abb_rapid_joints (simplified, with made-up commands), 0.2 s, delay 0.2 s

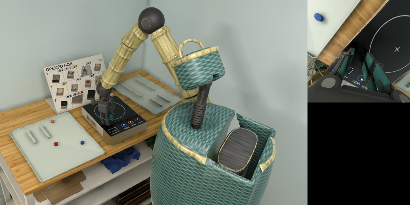R joints 143 0 5 119 -25 -26 21, 638 -210 112, 1 -14 -99, 11 -98 14, 34. Torso joints 683. Base. Camera -215 926 1233, 37 -74 -57, -86 -50 10
MoveAbsJ [143.1,-0.2,5.1,119.5,-25.3,-26.1,21.0], v10, fine, tool0;
g_MoveTo 34.1;
Set_torso [683.4];
Set_base [0.0,0.0,0.0];

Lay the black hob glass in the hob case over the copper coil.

MoveAbsJ [141.0,-4.8,5.6,114.6,-15.7,-31.7,39.6], v100, fine, tool0;
